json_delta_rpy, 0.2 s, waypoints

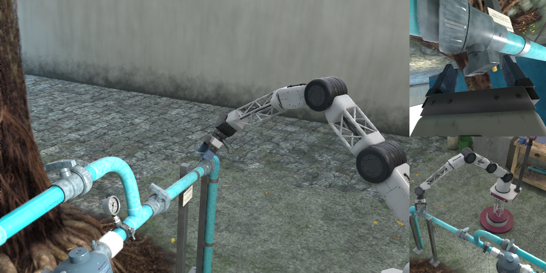R 1074 -442 880, 46 40 -79, -60 80 6, 90. Camera 339 1530 1742, 33 -88 -34, -93 -37 6

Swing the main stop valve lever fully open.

{"arm": {"position": {"x": 2.8, "y": 3.0, "z": -7.0}, "rotation": {"roll": 0.0, "pitch": -0.1, "yaw": -0.1}, "grip": 0.63}}
